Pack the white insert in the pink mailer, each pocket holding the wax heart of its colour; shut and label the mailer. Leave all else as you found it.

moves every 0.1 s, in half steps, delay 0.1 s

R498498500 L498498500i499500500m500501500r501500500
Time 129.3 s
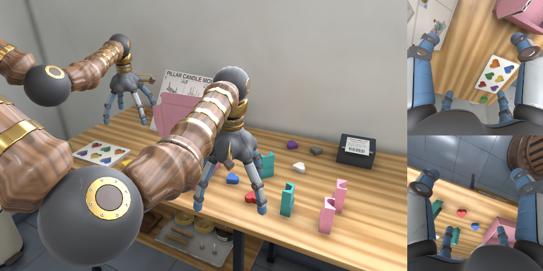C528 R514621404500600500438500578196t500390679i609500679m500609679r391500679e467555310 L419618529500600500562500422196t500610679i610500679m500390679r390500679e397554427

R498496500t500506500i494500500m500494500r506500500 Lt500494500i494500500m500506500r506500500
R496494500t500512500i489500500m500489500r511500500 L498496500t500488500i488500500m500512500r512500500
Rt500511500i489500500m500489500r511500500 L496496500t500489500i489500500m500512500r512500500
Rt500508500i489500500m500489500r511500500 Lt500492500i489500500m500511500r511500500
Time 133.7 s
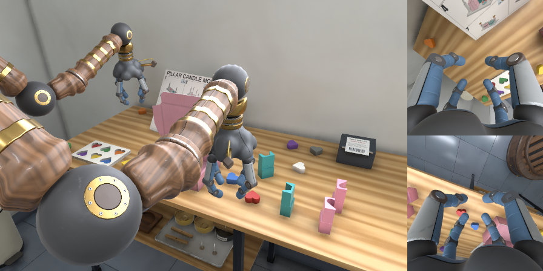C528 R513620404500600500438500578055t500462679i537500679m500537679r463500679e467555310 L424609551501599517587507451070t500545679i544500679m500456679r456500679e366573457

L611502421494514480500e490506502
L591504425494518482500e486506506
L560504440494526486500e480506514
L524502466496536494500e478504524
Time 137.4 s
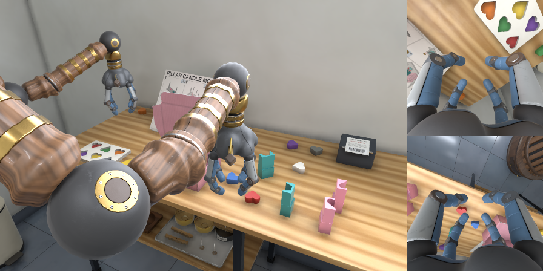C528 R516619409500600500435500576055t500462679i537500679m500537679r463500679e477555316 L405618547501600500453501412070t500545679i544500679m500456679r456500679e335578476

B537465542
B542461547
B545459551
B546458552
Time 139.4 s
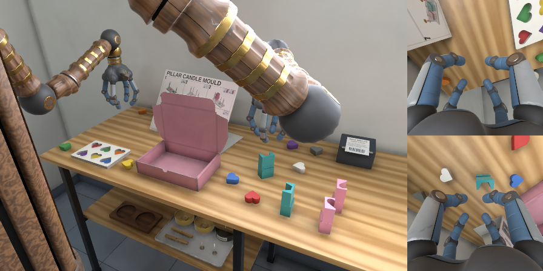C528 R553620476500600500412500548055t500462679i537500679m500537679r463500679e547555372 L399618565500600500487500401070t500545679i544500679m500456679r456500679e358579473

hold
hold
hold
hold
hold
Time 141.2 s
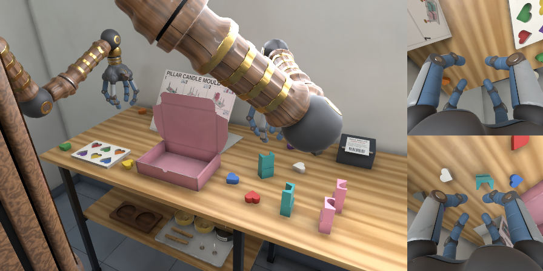C528 R553620476500600500412500548055t500462679i537500679m500537679r463500679e549561373 L399618565500600501487501401070t500545679i544500679m500456679r456500679e349583480

Re506510508 Le472498526
Re506510508 Le474498524
Re506510508 Le476498524
Re506510508 Le478500522
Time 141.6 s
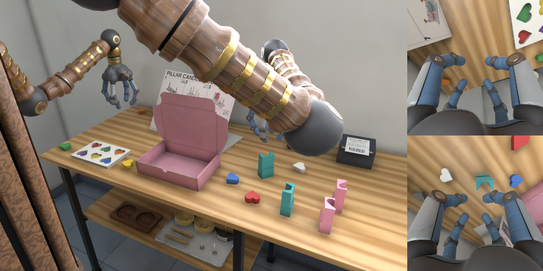C528 R553620476500600500412500548055t500462679i537500679m500537679r463500679e550564373 L399618565500600501487501401070t500545679i544500679m500456679r456500679e343584484

Re506510508 Le480500522
Re504510508 Le482498520
Re504510508 Le484498520
Re504510508 Le486500520
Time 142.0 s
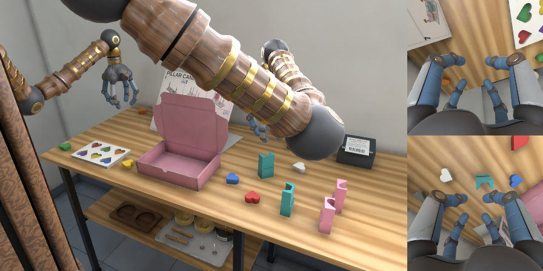C528 R553620476500600500412500548055t500462679i537500679m500537679r463500679e551566373 L399618565500600501487501401070t500545679i544500679m500456679r456500679e339584487

Re506510508 Le486500518
Re504508508 Le486498518
Re504508508 Le488498516
Re504508508 Le490498516
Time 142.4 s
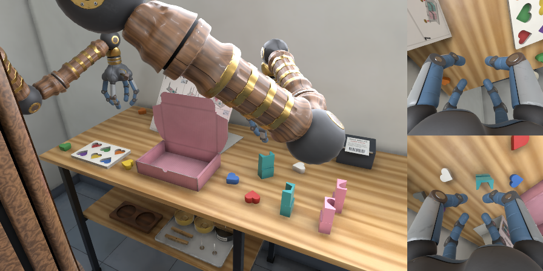C528 R553620476500600500412500548055t500462679i537500679m500537679r463500679e552569374 L399618565500600501487501401070t500545679i544500679m500456679r456500679e335584490

L498500498
Re504506508 Le494500512
hold
Re504506508 Le494500514
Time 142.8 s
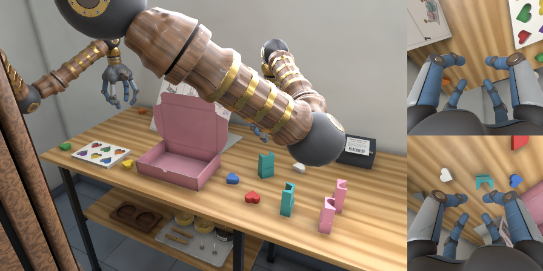C528 R553620476500600500412500548055t500462679i537500679m500537679r463500679e553570374 L399618565500600500487500401070t500545679i544500679m500456679r456500679e333585492

hold
hold
Re502502506 Le498496510
hold
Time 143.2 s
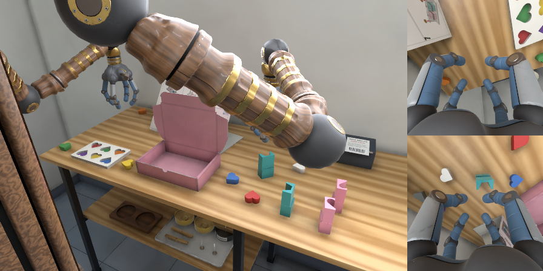C528 R553620476500600500412500548055t500462679i537500679m500537679r463500679e553571374 L399618565500600500487500401070t500545679i544500679m500456679r456500679e332585493

hold
hold
hold
L498504486500504500500e494502500
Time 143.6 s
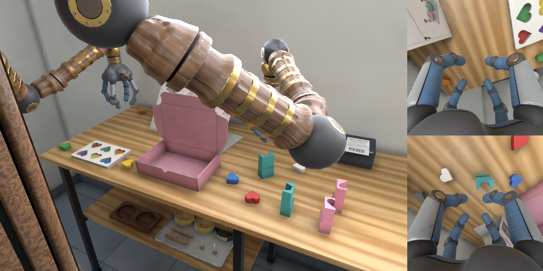C528 R553620476500600500412500548055t500462679i537500679m500537679r463500679e553571374 L399618564500600500487500401070t500545679i544500679m500456679r456500679e332585494

L496508470500508500500e486506492
L494510452500518500500e472508484
L492514436500530500500e452496484
L491518422500544500500e428478489
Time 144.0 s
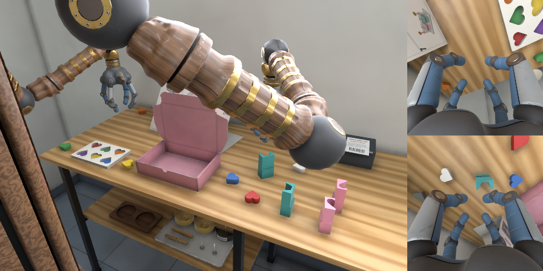C528 R553620476500600500412500548055t500462679i537500679m500537679r463500679e553572374 L398621553500600501470501405070t500545679i544500679m500456679r456500679e325586490

L491520414498554500500e414460497
L491522412498558500500e412442509
L491524412498560500500e414424519
L489524412496562500500e424416525
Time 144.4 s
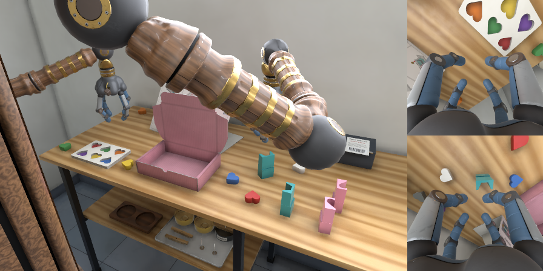C528 R553620476500600500412500548055t500462679i537500679m500537679r463500679e553572374 L397626537500600502436501423070t500545679i544500679m500456679r456500679e305575490

L489522412496562500500e444440512
L489522410496558500500e462472494
L491522408496552500500e470488486
L491522414498540500500e476494486
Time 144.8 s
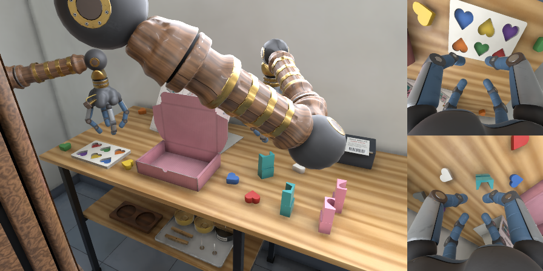C528 R553620476500600500412500548055t500462679i537500679m500537679r463500679e553572374 L395632515500600501408500461070t500545679i544500679m500456679r456500679e295566489

L493520424498528500500
L494514444498516500500
L496508464498506500500
L498504480
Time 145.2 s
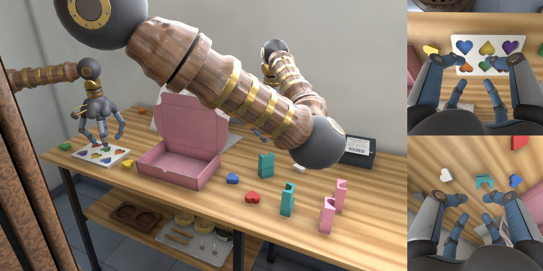C528 R553620476500600500412500548055t500462679i537500679m500537679r463500679e553572375 L394634504500600501404500471070t500545679i544500679m500456679r456500679e292566486

hold
hold
hold
hold
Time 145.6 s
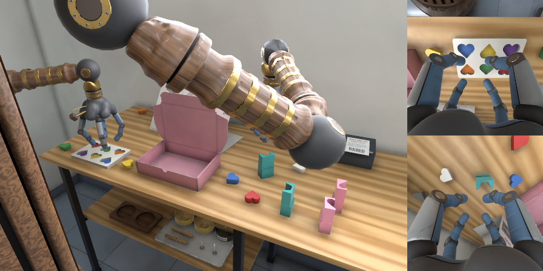C528 R553620476500600500412500548055t500462679i537500679m500537679r463500679e553572375 L394635504500600500405500470070t500545679i544500679m500456679r456500679e292567486

hold
hold
L500500498
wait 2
L500498498
L500500498
L500508498
L498518498
L496532498
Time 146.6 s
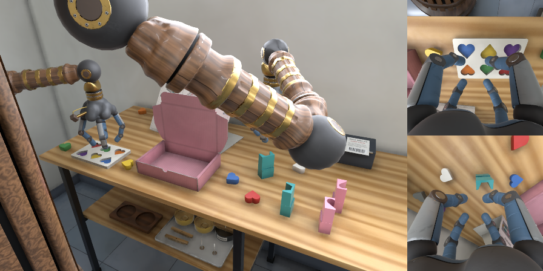C528 R553620476500600500412500548055t500462679i537500679m500537679r463500679e553572375 L394637504500600500405500470070t500545679i544500679m500456679r456500679e292567485

L496542498
L498548498
L498546500
L498536498
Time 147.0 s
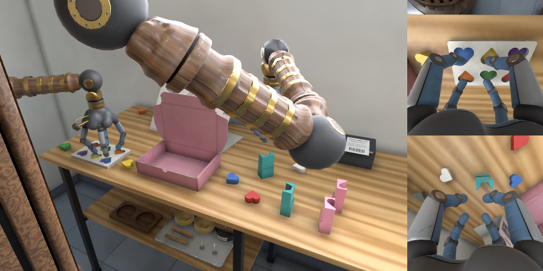C528 R553620476500600500412500548055t500462679i537500679m500537679r463500679e553572375 L394647504500600500404500470070t500545679i544500679m500456679r456500679e292570483

L498524498
L498514498
L498506500
L498504500
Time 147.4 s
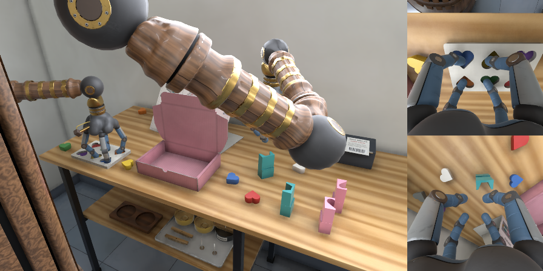C528 R553620476500600500412500548055t500462679i537500679m500537679r463500679e553572375 L394650504500600500405500470070t500545679i544500679m500456679r456500679e292571482

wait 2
L498498500t500495500i495500500m500505500r505500500
L498492498
L500492498t500494500i495500500m500505500r505500500
Lt500495500i495500500m500505500r505500500
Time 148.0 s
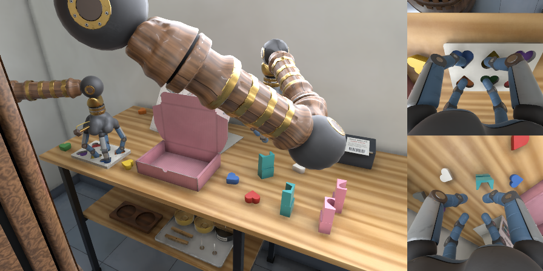C528 R553620476500600500412500548055t500462679i537500679m500537679r463500679e553572375 L394650504500600500405500470060t500539679i540500679m500460679r460500679e292571482

Lt500495500i495500500m500505500r505500500
Lt500495500i495500500m500505500r505500500
Lt500495500i495500500m500505500r505500500
Lt500495500i495500500m500505500r505500500
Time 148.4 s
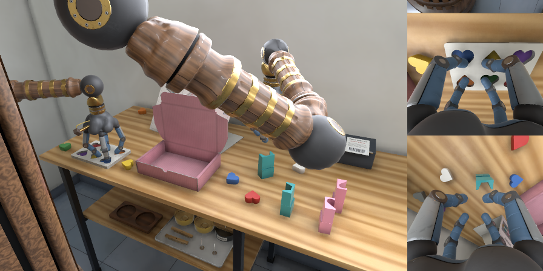C528 R553620476500600500412500548055t500462679i537500679m500537679r463500679e553572375 L394650504500600500405500470048t500533679i534500679m500466679r466500679e292571482

Lt500495500i494500500m500506500r505500500
Lt500499500i499500500m500501500r505500500
Lt500498499i497500499m500503499r502500499
Lt500494497i491500496m500509496r507500497
Lt500493497i490500495m500510495r507500496
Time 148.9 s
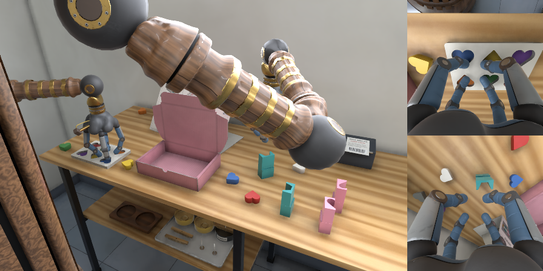C528 R553620476500600500412500548055t500462679i537500679m500537679r463500679e553572375 L394649504500600500405500470043t500530679i532500680m500467680r469500679e292571483

Lt500495498i491500496m500509496
Lt500497499r507499497
Lt500496498i492500497m500508497r508499496
Lt500495498i491500497m500509497r509499496
L498500498t500494497i490500496m500510496r510499495
Lt500493497i489500495m500511495r512499495
L498494498i487500494m500512494r513499494
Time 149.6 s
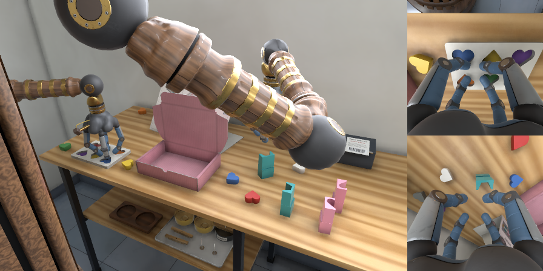C528 R553620476500600500412500548055t500462679i537500679m500537679r463500679e553572375 L394649504500600500405500470036t500527678i529500678m500471678r471501678e292571482

L500488498t500492496i486500494m500513494r514499494
L506476496t500491496i485500493m500514493r515498493
L514468492
L530460486t500492496
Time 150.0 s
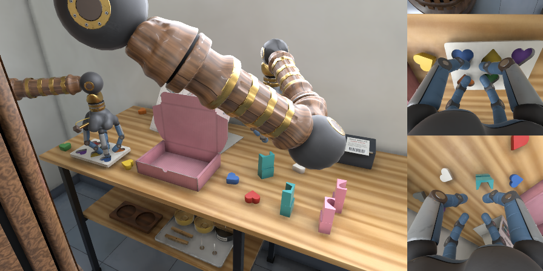C528 R553620476500600500412500548055t500462679i537500679m500537679r463500679e553572375 L395645503500600500405500470034t500525677i530500679m500472678r472502678e293570484

L548454480r514498493
L564452472
L574454469
L580456467e584502557
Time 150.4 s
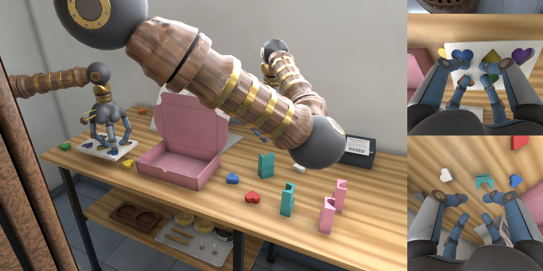C528 R553620476500600500412500548055t500462679i537500679m500537679r463500679e553572375 L411633497500600500405500470034t500525677i530500679m500472678r472502678e305573491

L582462465e587478573
L582468463500498500500e591460581
L584474465e598476561
L586482465e602480551
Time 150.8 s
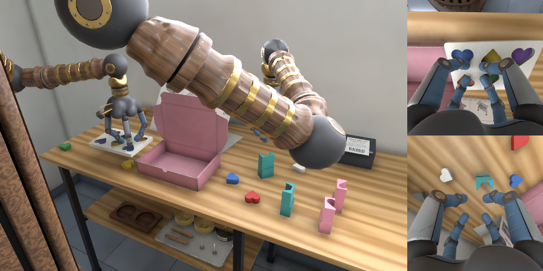C528 R553620476500600500412500548055t500462679i537500679m500537679r463500679e553572375 L430627490499600500405499469034t500525677i530500679m500472678r472502678e326568507

L588488463e604478547
L588492463e604490529
L588496463500498498500e600506511
L588498463e598512501
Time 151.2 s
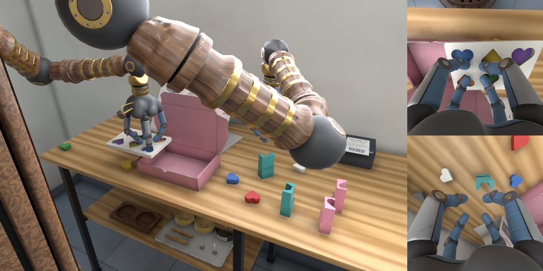C528 R553620476500600500412500548055t500462679i537500679m500537679r463500679e553572374 L447626483499600500405499469034t500525677i530500679m500472678r472502678e349566514

L588500465e596510497
L588504467e594508493
L586510471e590506489
L578514477e578504487
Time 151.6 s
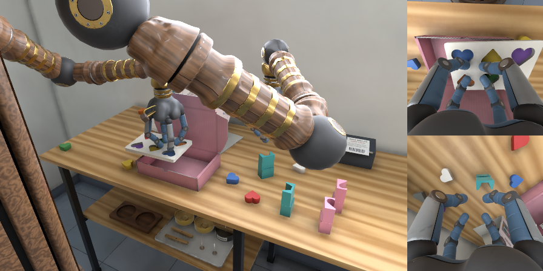C528 R553620476500600500412500548055t500462679i537500679m500537679r463500679e553572374 L467627476499600500405499468034t500525677i530500679m500472678r472502678e371567512

L566514482e562500488
L546512490
L526510496
L510504498
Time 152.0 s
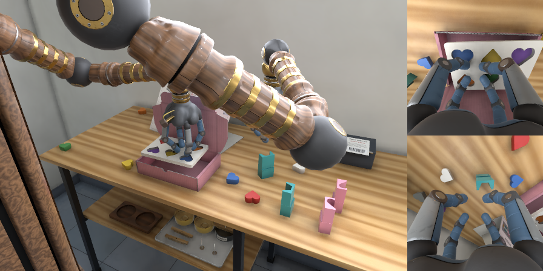C528 R553620476500600500412500548055t500462679i537500679m500537679r463500679e553572374 L479630473499600500405499468034t500525677i530500679m500472678r472502678e382567510

L500500500
L498498500500498498500
hold
hold
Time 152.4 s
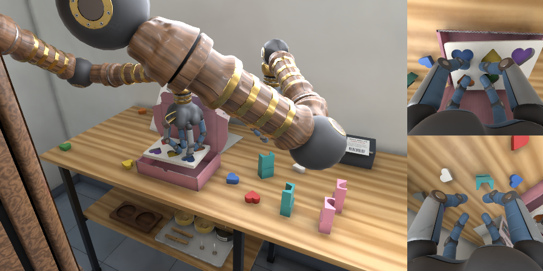C528 R553620476500600500412500548055t500462679i537500679m500537679r463500679e553572374 L479630473500600500405500468034t500525677i530500679m500472678r472502678e382568510

hold
L496500500
hold
L494498502
hold
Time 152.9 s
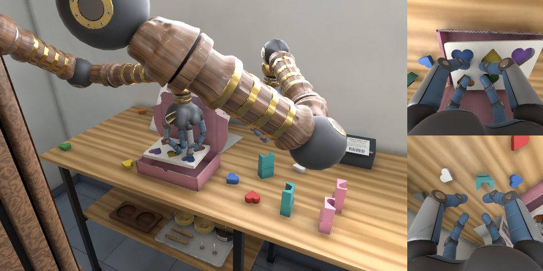C528 R553620476500600500412500548055t500462679i537500679m500537679r463500679e553572374 L479630473500600500405500468034t500525677i530500679m500472678r472502678e382568510

L496500500
hold
hold
L498504498500502500500
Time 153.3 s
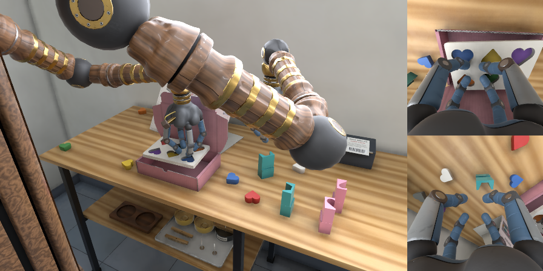C528 R553620476500600500412500548055t500462679i537500679m500537679r463500679e553572374 L479631474500600500405500468034t500525677i530500679m500472678r472502678e381568510

L498512498
L500524498500504500500
L500534498
L500544498500502500500
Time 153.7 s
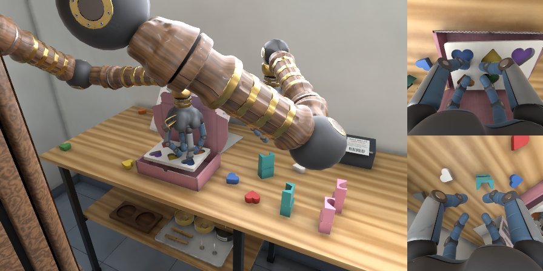C528 R553620476500600500412500548055t500462679i537500679m500537679r463500679e553572374 L479636473500600500405500470034t500525677i530500679m500472678r472502678e381570508

L500550498500502500500e498512492
L498546498
L498536500
L498524498
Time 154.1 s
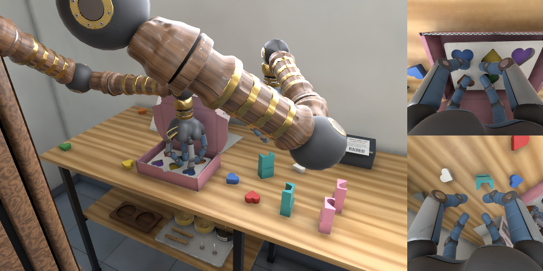C528 R553620476500600500412500548055t500462679i537500679m500537679r463500679e553572374 L480646473499600499404499471034t500525677i530500679m500472678r472502678e381573506

L496516498
L496508500
L498504500
hold
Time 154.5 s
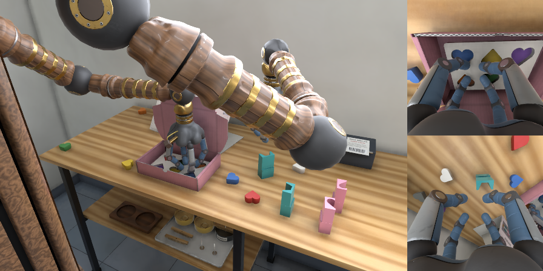C528 R553620476500600500412500548055t500462679i537500679m500537679r463500679e553572374 L480648473500600499404499471034t500526677i530500678m500472678r472503678e381574506

Lt500493496
Lt500497498i490500495m500508496r508497496
Lt500506500i500500498m500498499r498497499
Lt500512501i508500500m500491501r491497501
Lt500513502i509500501m500489501r489497501
Lt500507502i510500502m500490502
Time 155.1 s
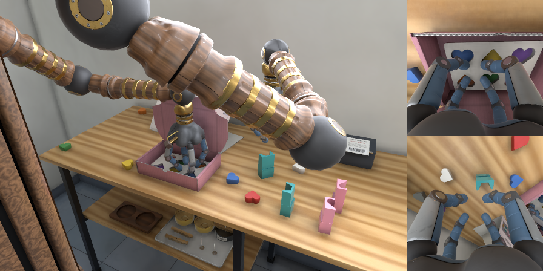C528 R553620476500600500412500548055t500462679i537500679m500537679r463500679e553572374 L480649473500600499404499471052t500536678i535500678m500465678r465500678e381574505

Lt500502501i504500501m500496501r496500501
Li501500500
Li499500500
Lm500501500r501500500
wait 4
L498498498
hold
hold
hold
